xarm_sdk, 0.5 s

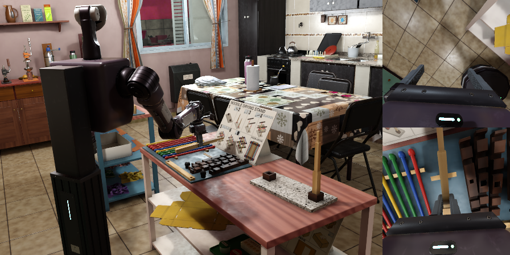R 636 -143 92, 10 -4 -99, -61 -79 -3, 15. L 386 463 65, 13 8 -99, 0 -100 -8, 110. Base. Camera -1013 -1063 725, 83 49 -27, 49 -87 -5
right.set_servo_cartesian([635.6, -143.1, 91.9, -178.2, -5.8, -37.7])
right.set_gripper_position(116)
left.set_servo_cartesian([386.2, 463.1, 64.6, -175.1, -7.2, -0.3])
left.set_gripper_position(850)
base.move(0.0, 0.0, 0.0)

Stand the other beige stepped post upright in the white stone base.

right.set_servo_cartesian([632.0, -228.2, 119.4, -172.8, -21.3, -39.3])
right.set_gripper_position(0)
left.set_servo_cartesian([386.2, 463.0, 64.7, -175.1, -7.2, -0.3])
base.move(-0.1, -0.1, 0.0)
